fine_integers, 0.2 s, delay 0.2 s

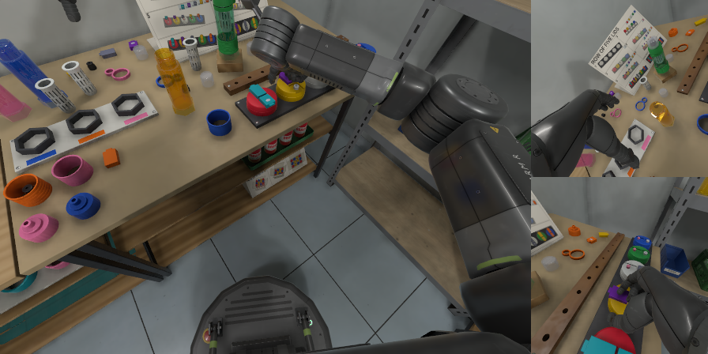R 682 -111 864, 38 21 -90, 50 -87 1, 23, tips 15 20 124, 16 72 125, 6 43 74, -10 40 66, -21 39 59. L 603 228 1078, 0 0 -100, -100 0 0, 96, tips 15 12 123, 21 -106 124, 4 -106 125, -13 -107 122, -28 -104 102. Base. Camera 158 -7 1233, 50 -7 -86, -10 -99 2
68233,-11149,86405,-28649,-7746,-6583,2292,1475,1984,12441,1573,7221,12481,637,4329,7436,-975,4048,6573,-2147,3921,5947,60325,22762,107807,22207,-22203,-25,9600,1504,1197,12309,2111,-10565,12424,398,-10619,12530,-1255,-10691,12154,-2815,-10438,10221,0,0,0

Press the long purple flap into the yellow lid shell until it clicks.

64887,-12744,89872,-28139,-9484,-5512,2430,1474,1995,12442,1473,7478,12582,635,4335,7452,-981,4058,6531,-2107,3934,5911,60454,22771,107783,22199,-22197,-34,9600,1502,1197,12309,2112,-10564,12424,398,-10618,12530,-1256,-10691,12154,-2816,-10438,10222,6,0,-2
